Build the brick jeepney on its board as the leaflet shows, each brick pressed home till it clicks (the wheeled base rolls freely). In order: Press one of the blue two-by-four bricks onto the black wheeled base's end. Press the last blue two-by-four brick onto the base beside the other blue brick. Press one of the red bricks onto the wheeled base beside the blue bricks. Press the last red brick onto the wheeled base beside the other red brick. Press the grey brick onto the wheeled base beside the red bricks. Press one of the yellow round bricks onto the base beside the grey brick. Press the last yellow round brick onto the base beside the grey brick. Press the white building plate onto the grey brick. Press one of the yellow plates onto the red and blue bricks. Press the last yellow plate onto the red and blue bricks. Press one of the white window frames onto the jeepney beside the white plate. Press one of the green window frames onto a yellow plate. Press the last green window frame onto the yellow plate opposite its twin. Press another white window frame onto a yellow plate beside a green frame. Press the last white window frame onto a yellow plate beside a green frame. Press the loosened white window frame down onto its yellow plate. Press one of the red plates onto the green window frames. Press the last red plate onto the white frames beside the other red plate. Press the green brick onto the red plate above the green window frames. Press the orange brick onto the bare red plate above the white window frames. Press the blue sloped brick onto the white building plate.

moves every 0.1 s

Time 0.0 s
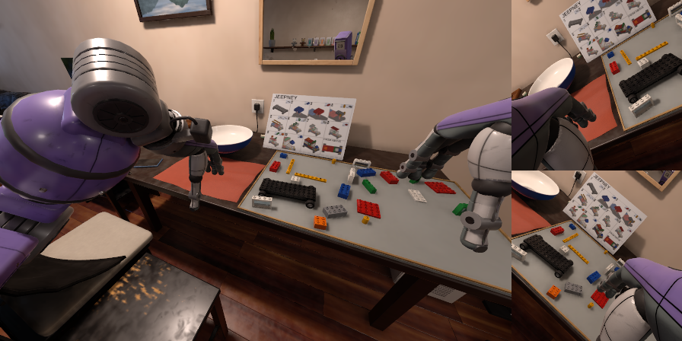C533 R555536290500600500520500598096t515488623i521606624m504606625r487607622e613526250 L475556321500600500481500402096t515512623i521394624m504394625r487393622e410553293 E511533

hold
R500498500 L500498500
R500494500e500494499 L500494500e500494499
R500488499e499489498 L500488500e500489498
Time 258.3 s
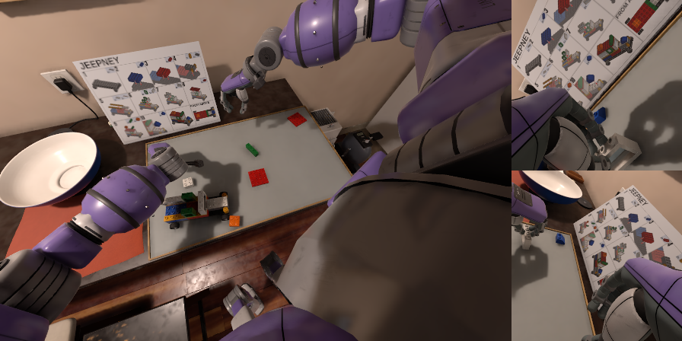C561 R483602366500600500405500532028t515525624i524568625m506568625r490540566e569524334 L419633329462592500544518412009t516466624i524441625m506442624r490457556e419572240 E459561

hold
L500500500499500500500
hold
hold
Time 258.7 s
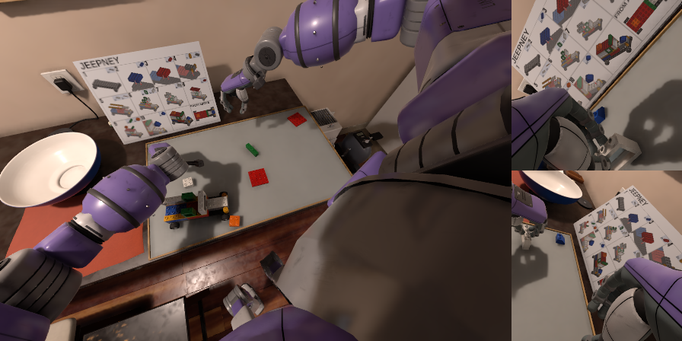C561 R483602366500600500405500532028t515525624i524568625m506568625r490540566e569524334 L419633329462592500544518412009t516466624i524441625m506442624r490457556e420572240 E459561

Lt502487496i498509497m500502500
Lt501496499i499503499m500501500
Lt500501500i500499500m500499500
Lt500501500i500499500
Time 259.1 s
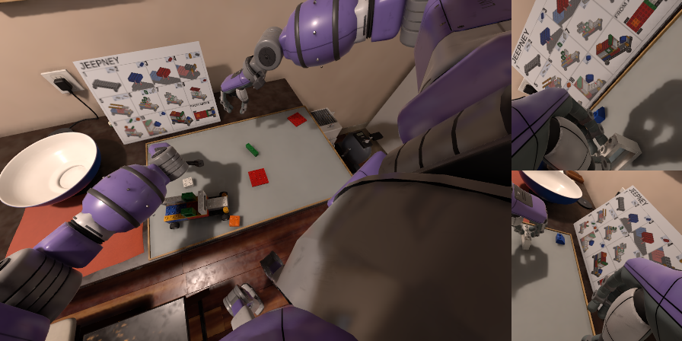C561 R483602366500600500405500532028t515525624i524568625m506568625r490540566e569524334 L419633329462592500544518412012t516467625i524439626m507441624r490457556e420572240 E459561

Lt500502500i500498500m500498500
Lt500502500i500498500m500497500
Lt500506500i500495500m500494500r500501502
Lt500506500i500494500m500494501r500501505
Lm500495501r500503506
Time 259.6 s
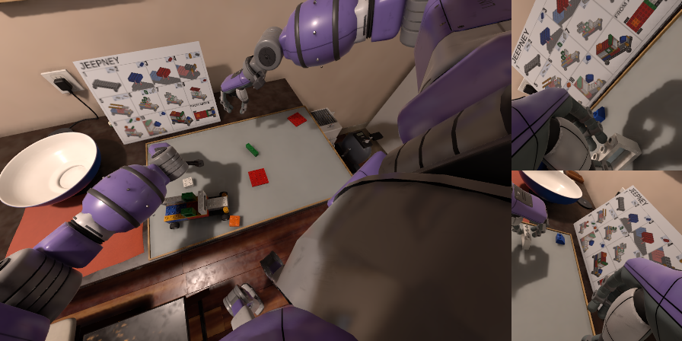C561 R483602366500600500405500532028t515525624i524568625m506568625r490540566e569524334 L419633329462592500544518412023t516472625i524434626m507435624r490458558e420572240 E459561

Lr500502506
Lr500501505
Lt499500500m500499500
Lr500500502
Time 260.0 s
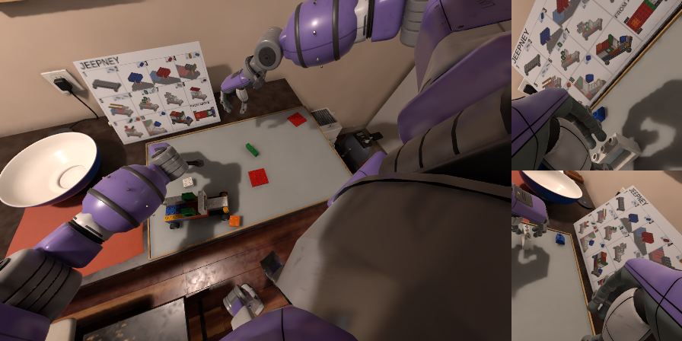C561 R483602366500600500405500532028t515525624i524568625m506568625r490540566e569524334 L419633329462592500544518412027t515474625i524432626m507432625r490460565e420572240 E459561

hold
Lr500500501
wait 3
L500494500
L500488500
L500482500
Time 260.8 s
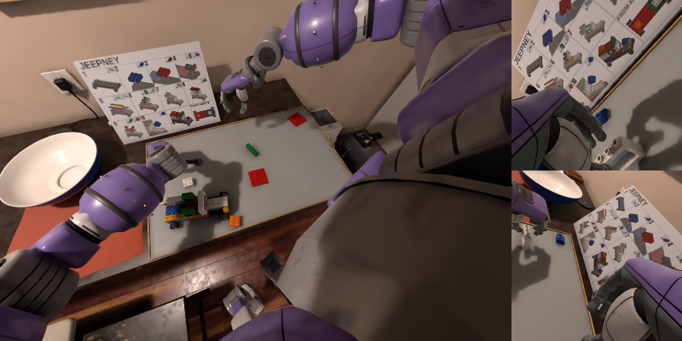C561 R483602366500600500405500532028t515525624i524568625m506568625r490540566e569524334 L419630329462592500544518412027t515474625i524432626m507432625r490460566e419571240 E459561

L500480500
L500479500e492489501
L500480500
L500488500
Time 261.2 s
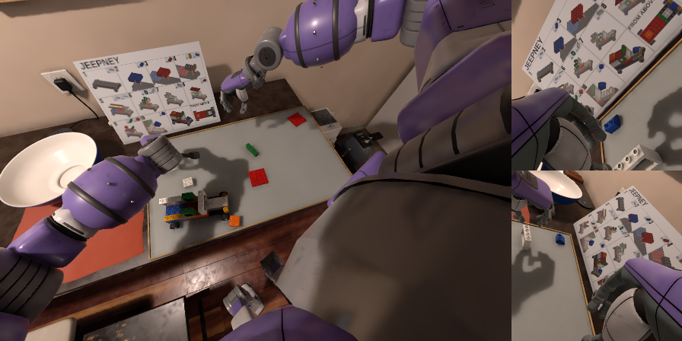C561 R483602366500600500405500532028t515525624i524568625m506568625r490540566e569524334 L419622329462592500544518412027t515474625i524432626m507432625r490460566e416568240 E459561

L500495500
hold
hold
hold
L499499500500501494500t500501500m500499500
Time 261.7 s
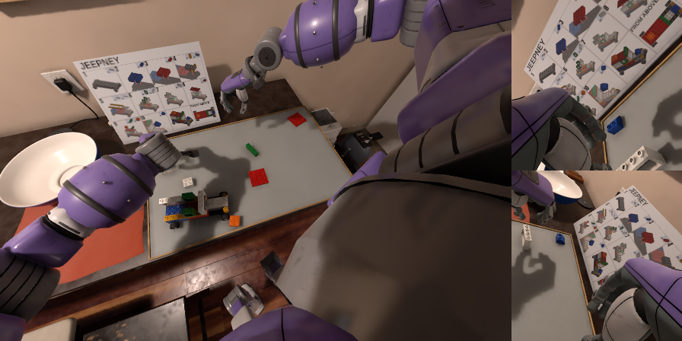C561 R483602366500600500405500532028t515525624i524568625m506568625r490540566e569524334 L419621329462592500544518412027t515474625i524432626m507432625r490460566e415567240 E459561

L498498500500502488500
L496498500500502485500
L497499500500502485500
L497501500500502485500
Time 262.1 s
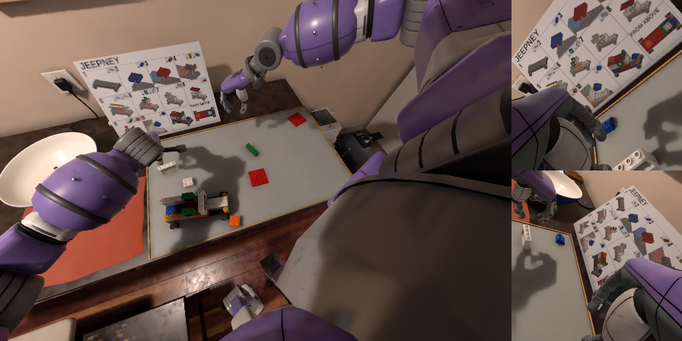C561 R483602366500600500405500532028t515525624i524568625m506568625r490540566e569524334 L419620329480598500544509411028t515475625i524432626m507431625r490460566e412566237 E459561

L497503500500502485500
L497507500500501487500
L498511500500501490500
L499508500
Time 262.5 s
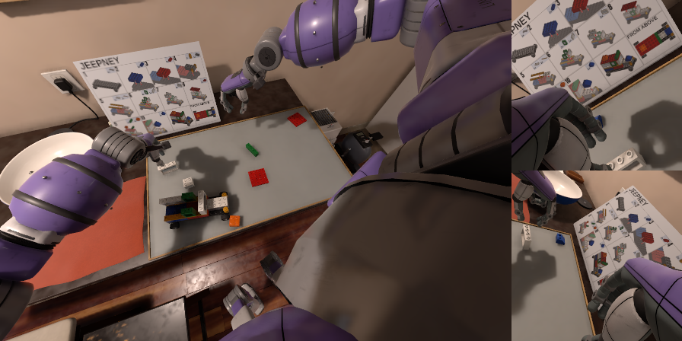C561 R483602366500600500405500532028t515525624i524568625m506568625r490540566e569524334 L419623329499600500543501410028t515475625i524432626m507431625r490460566e410567234 E459561

hold
hold
hold
L500501500
hold
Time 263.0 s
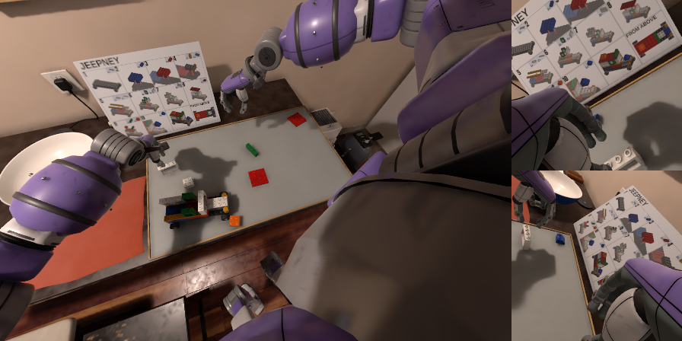C561 R483602366500600500405500532028t515525624i524568625m506568625r490540566e569524334 L419624329500600500543501410028t515475625i524432626m507431625r490460566e410567234 E459561

hold
hold
L501510500
L501519500
L500520500
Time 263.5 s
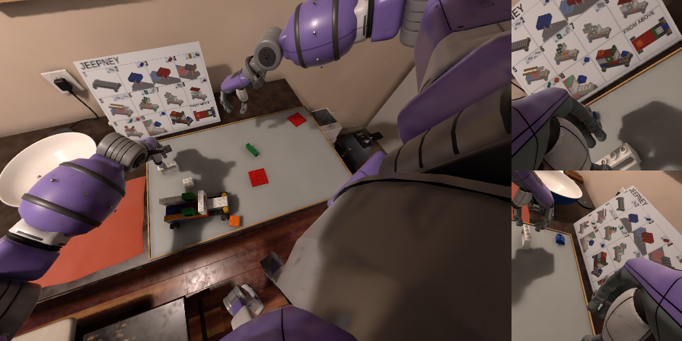C561 R483602366500600500405500532028t515525624i524568625m506568625r490540566e569524334 L419628329500600500543500410028t515475625i524432626m507431625r490460566e412569234 E459561

L500515501e503502502
L500511500
L500508500
hold
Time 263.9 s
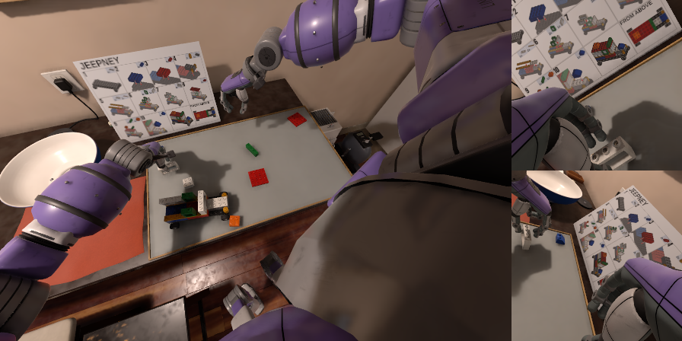C561 R483602366500600500405500532028t515525624i524568625m506568625r490540566e569524334 L419633329500600500543500410028t515475625i524432626m507431625r490460566e413570235 E459561

hold
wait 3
Lt500494500i500507500m500505500
hold
Lt500494500i499507500m500505500
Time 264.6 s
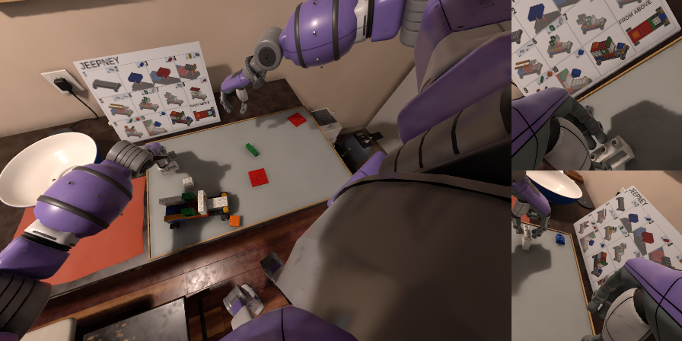C561 R483602366500600500405500532028t515525624i524568625m506568625r490540566e569524334 L419633329500600500543501410020t515471625i524437626m507435625r490460566e413570235 E459561

Lt500495500i499507500m500505500
Lt500495500i500507500m500505500
Lt500500499i500502499m500505500
Lm500505500
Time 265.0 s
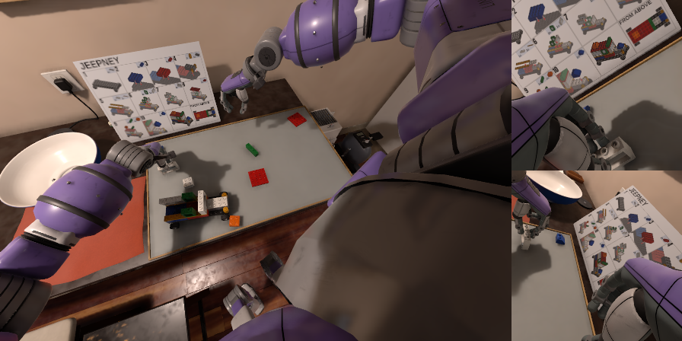C561 R483602366500600500405500532028t515525624i524568625m506568625r490540566e569524334 L419633330500600500543501410013t515469625i524441627m507440626r490460566e413570235 E459561

Lt501493498i499506498m500501499
Lt502485497i499509498m499503498r500500498
Lt502479494i498511497m499505496r500500497
L500497500t502479493i498511496m499508496r500500497
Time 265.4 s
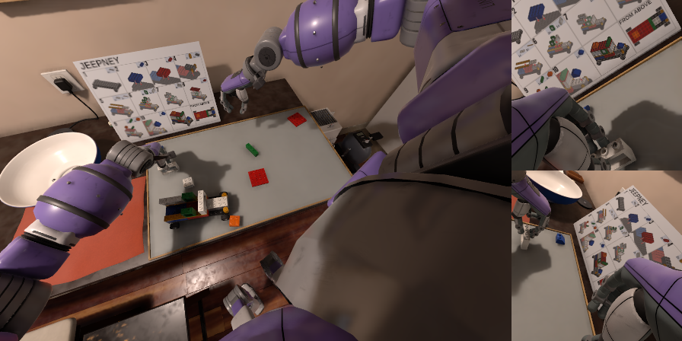C561 R483602366500600500405500532028t515525624i524568625m506568625r490540566e569524334 L419633329500600500543501410011t514467625i524443626m506441625r490460564e413570235 E459561

L500492500r500500497
L500485500t503481494r500500497
L500480500r500500497
L500482500
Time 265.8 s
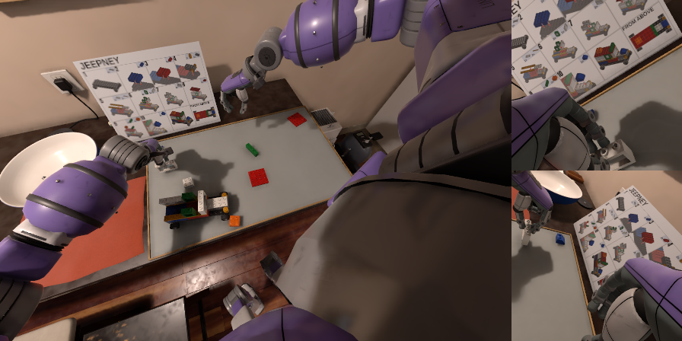C561 R483602366500600500405500532028t515525624i524568625m506568625r490540566e569524334 L419628329500600501543501410010t514467625i525443626m506441625r490460561e411568234 E459561

L500491500r500499497
L500498500
hold
Lt504481494r500499498
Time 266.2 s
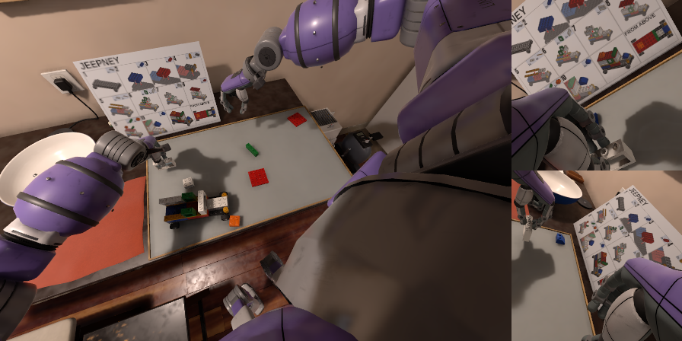C561 R483602366500600500405500532028t515525624i524568625m506568625r490540566e569524334 L419625329500600500543501410010t514467625i525443626m506441625r490459558e411567234 E459561

L502494495
L505483487500501499500
L509474475500502499500
L514472464500504500500e480492472
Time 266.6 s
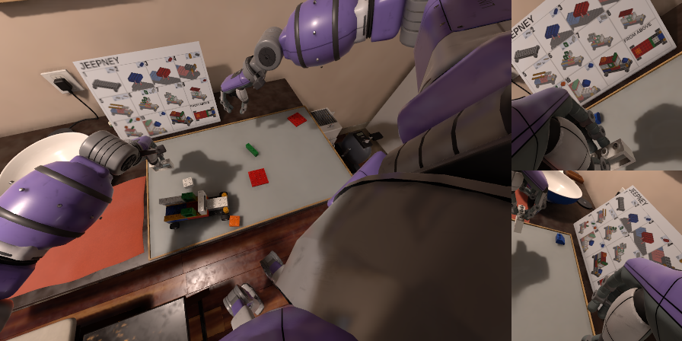C561 R483602366500600500405500532028t515525624i524568625m506568625r490540566e569524334 L422618322500600501541501409010t514467625i525443626m506441625r490458556e407566229 E459561

L517474457500504500500e481491468
L518475455500504499500e483492467
L518477455500504499500e486493467
L519481452499505499500e488494466
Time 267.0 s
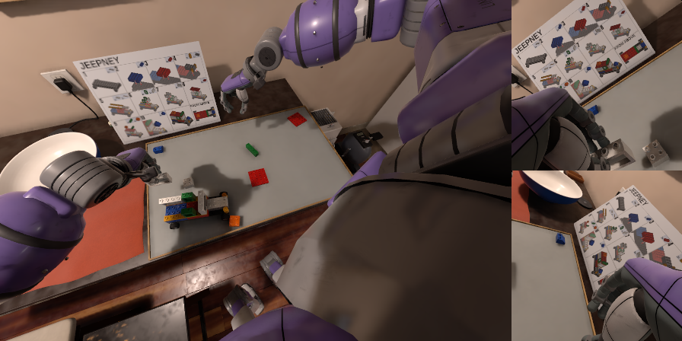C561 R483602366500600500405500532028t515525624i524568625m506568625r490540566e569524334 L429607303500600502535502406010t514467625i525443626m506441625r490458556e400563215 E459561

L519487452499505499500e491494466
L520497451500504499500e494497464
L517509459500504499500
L511520473
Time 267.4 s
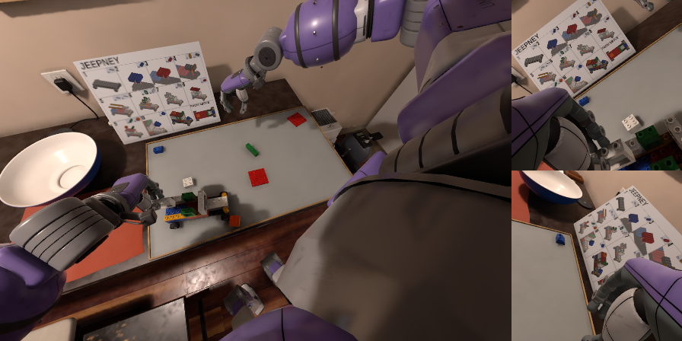C561 R483602366500600500405500532028t515525624i524568625m506568625r490540566e569524334 L437608285501600503530502405010t514467625i525443626m506441625r490458556e397562200 E459561

L507525484
L503523493499501500500
L501516497
hold
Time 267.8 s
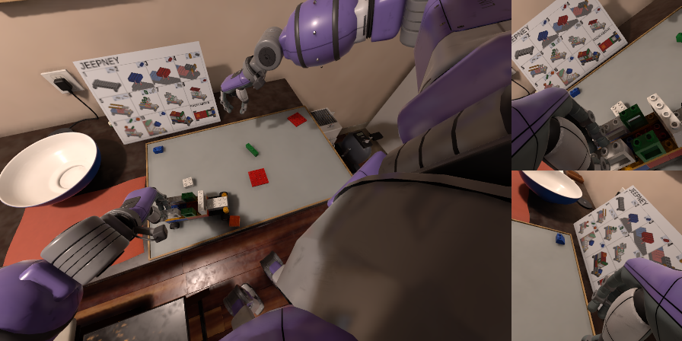C561 R483602366500600500405500532028t515525624i524568625m506568625r490540566e569524334 L438616281501600502529501404010t514467625i525443626m506441625r490458556e399565196 E459561

L500501500t505480494i497511496r500499500
hold
hold
hold
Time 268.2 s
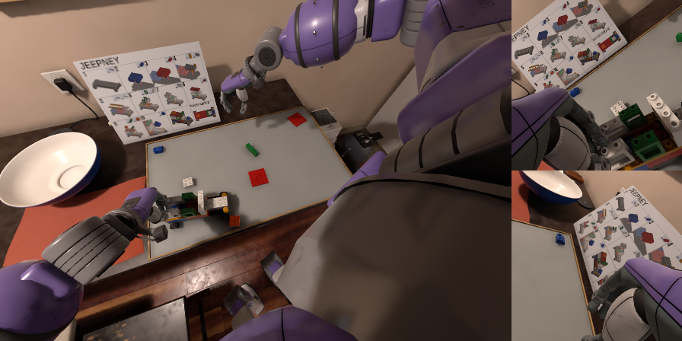C561 R483602366500600500405500532028t515525624i524568625m506568625r490540566e569524334 L438616282501600502529501404010t515467625i525443626m506441625r490457556e399565196 E459561

L503502501500502499500
L505503501500504499500
L504504501
L501503500
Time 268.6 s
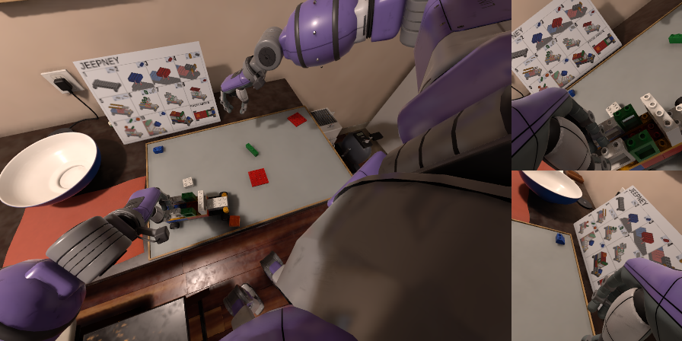C561 R483602366500600500405500532028t515525624i524568625m506568625r490540566e569524334 L439617282502600502525501403010t515467625i525443626m506441625r490457556e399566196 E459561

L500502500
hold
hold
Lt503480493i497512496
hold
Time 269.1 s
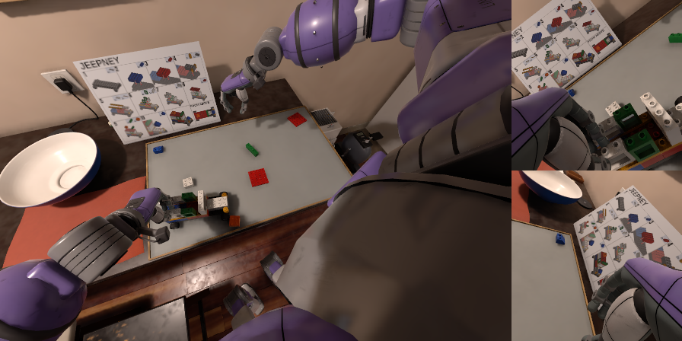C561 R483602366500600500405500532028t515525624i524568625m506568625r490540566e569524334 L439617282502600502525501403010t515467625i524443626m506441625r490457556e400566196 E459561

hold
L500499500500502499500
L500498500500503498500
L499499500
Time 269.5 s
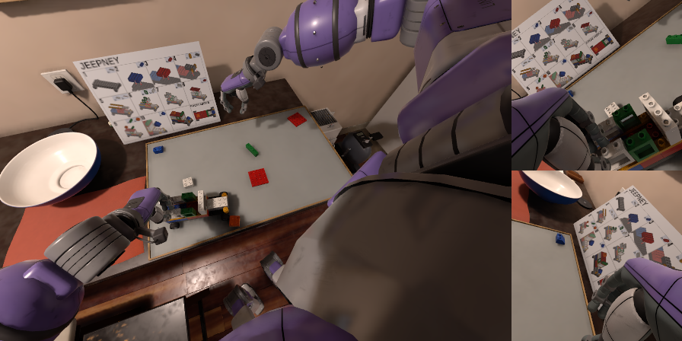C561 R483602366500600500405500532028t515525624i524568625m506568625r490540566e569524334 L439617282504600501523501403010t515467625i524442626m506441625r490457556e399565195 E459561

L499502500
L500502500
hold
hold
hold
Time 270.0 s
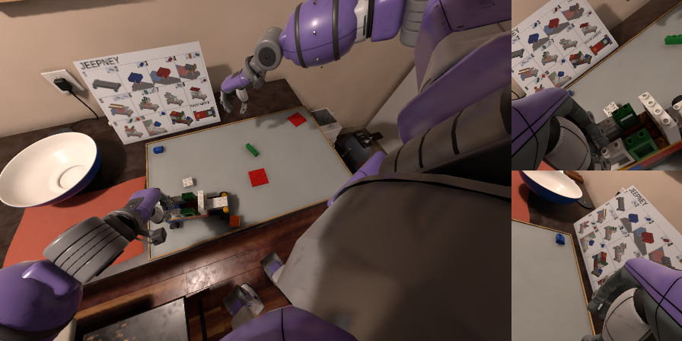C561 R483602366500600500405500532028t515525624i524568625m506568625r490540566e569524334 L439617282504600501523501403010t515467625i524442626m506441625r490457556e399565195 E459561

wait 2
L500501500
L500502500
L500503500500500499500
hold
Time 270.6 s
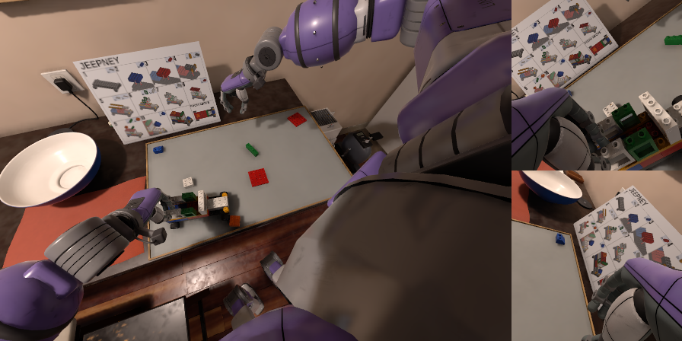C561 R483602366500600500405500532028t515525624i524568625m506568625r490540566e569524334 L439618282505600502523501403010t515467625i524442626m506441625r490457556e399565195 E459561

L500501501t502481493m500507497
L500502499
L500502497
L500502498
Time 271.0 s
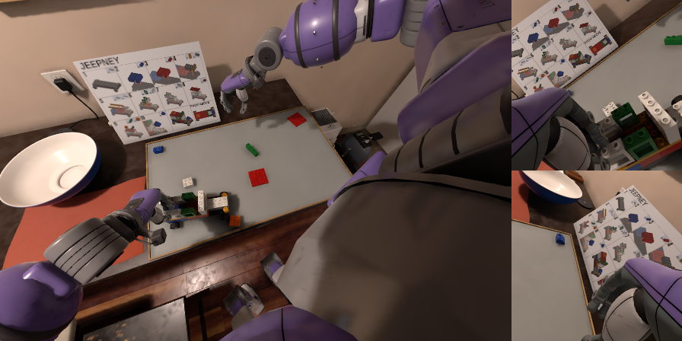C561 R483602366500600500405500532028t515525624i524568625m506568625r490540566e569524334 L439618282505600502523501403010t514467624i524443626m507441625r490457556e399565195 E459561

L500503500
hold
L500504500
hold
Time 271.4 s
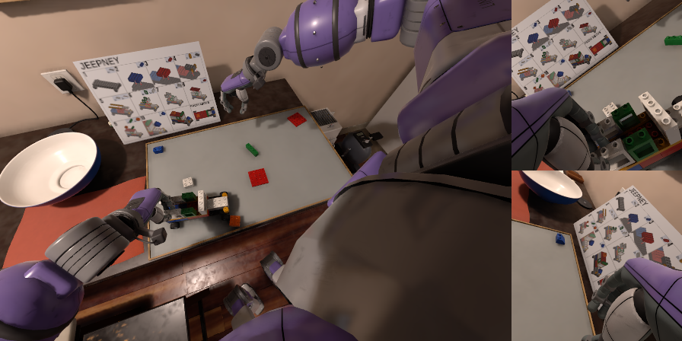C561 R483602366500600500405500532028t515525624i524568625m506568625r490540566e569524334 L439618282505600502523501403010t514467624i524443626m507441625r490457556e399565195 E459561

hold
hold
L500502499500500500500
L500500500
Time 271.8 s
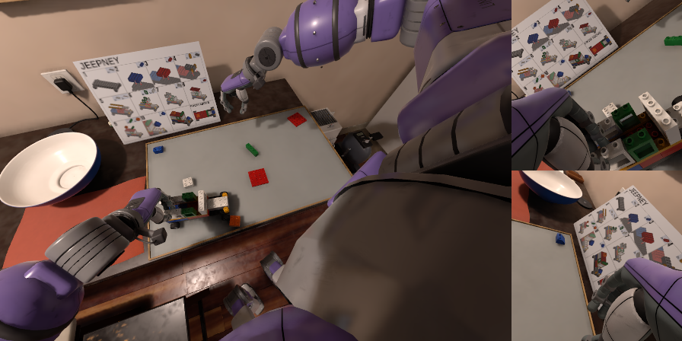C561 R483602366500600500405500532028t515525624i524568625m506568625r490540566e569524334 L439618282505600502523501403010t514467624i524443626m507441625r490457556e399565195 E459561

L500498499
L499497499
L499497499
hold
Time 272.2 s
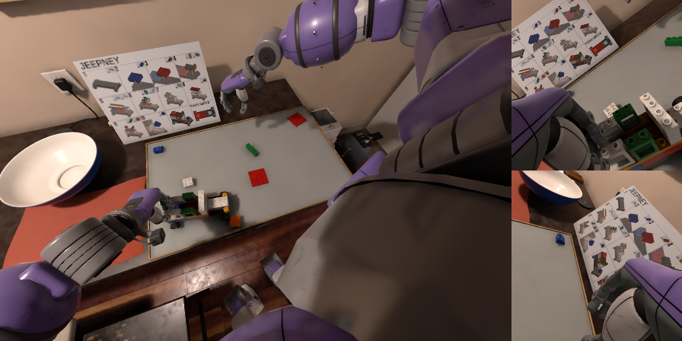C561 R483602366500600500405500532028t515525624i524568625m506568625r490540566e569524334 L439617282505600502523501403010t514467624i524443626m507441625r490457556e399565195 E459561

hold
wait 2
L501499500501498500500
L501499500503496500500
L501501500
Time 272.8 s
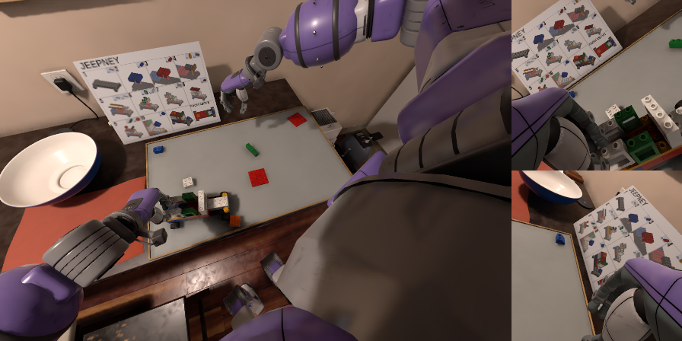C561 R483602366500600500405500532028t515525624i524568625m506568625r490540566e569524334 L439617282505600505526503404010t514467624i524443626m507441625r490457556e400566194 E459561

L501503499t504481494i497513495
hold
L500501500
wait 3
L500501500
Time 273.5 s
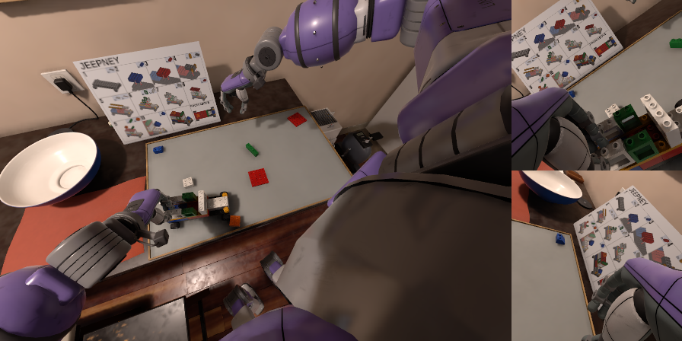C561 R483602366500600500405500532028t515525624i524568625m506568625r490540566e569524334 L440617282505600505526503404010t514467625i523443626m507441625r490457556e400566194 E459561

L500503500
L500503501
hold
L500501499
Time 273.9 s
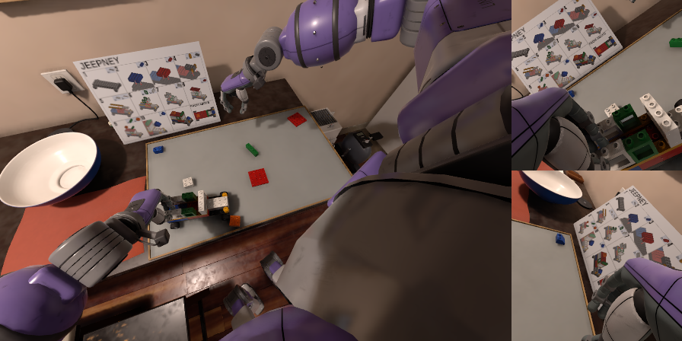C561 R483602366500600500405500532028t515525624i524568625m506568625r490540566e569524334 L440618282505600505526503404010t514467625i523443626m507441625r490457556e400567194 E459561

L500501498e498497499
hold
L500502501
hold
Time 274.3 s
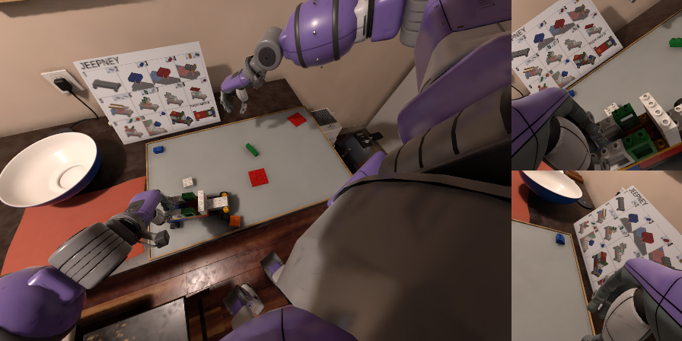C561 R483602366500600500405500532028t515525624i524568625m506568625r490540566e569524334 L440618282505600505526504404010t514467625i523443626m507441625r490457556e400566194 E459561

L500503500
hold
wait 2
L500501500
L500500500
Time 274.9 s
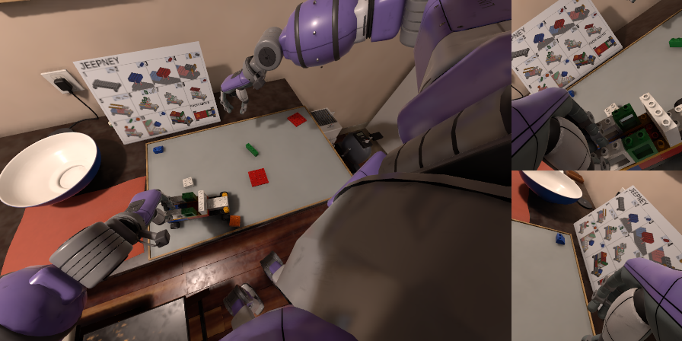C561 R483602366500600500405500532028t515525624i524568625m506568625r490540566e569524334 L440618282505600505526503404010t514467625i523443626m507441625r490457556e400566194 E459561

L500498500
L499496500
hold
hold
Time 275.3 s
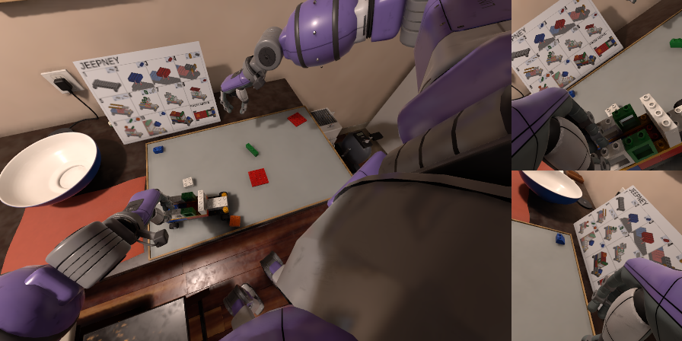C561 R483602366500600500405500532028t515525624i524568625m506568625r490540566e569524334 L440617282505600505526503404010t514467625i523443626m507441625r490457556e400566194 E459561

hold
hold
hold
L501500500
L501502500
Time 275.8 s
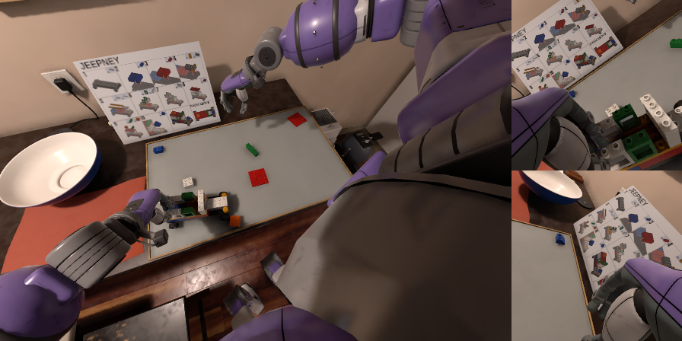C561 R483602366500600500405500532028t515525624i524568625m506568625r490540566e569524334 L440617282505600505526503404010t514467625i523443626m507441625r490457556e400566194 E459561

L501503500
hold
L500501500
hold
hold
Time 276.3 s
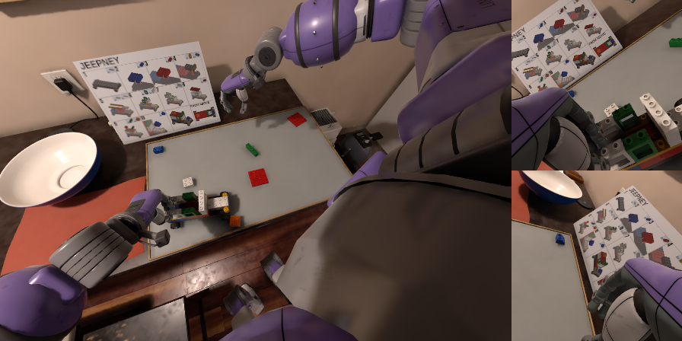C561 R483602366500600500405500532028t515525624i524568625m506568625r490540566e569524334 L440618282505600505526503404010t514467625i523443626m507441625r490457556e400566194 E459561

L500504500t505477492i498513495m499509496
L499507500t506469487i497518493m499513494
L499509499500500500500t506468486i496518492
L499510498m499513494
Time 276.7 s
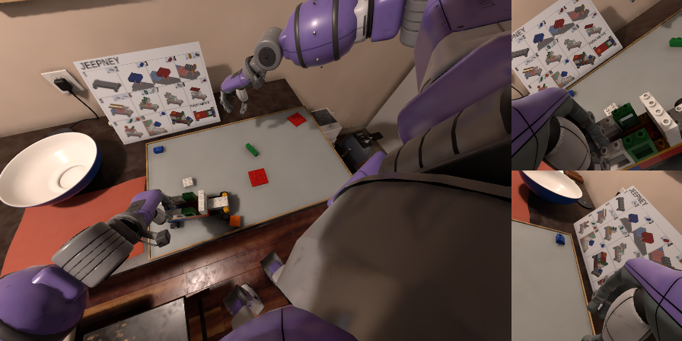C561 R483602366500600500405500532028t515525624i524568625m506568625r490540566e569524334 L440619282505600505526504404010t514467624i524443626m507441625r490457556e400567194 E459561

L500509499
L500508499
L500504499
L500501499
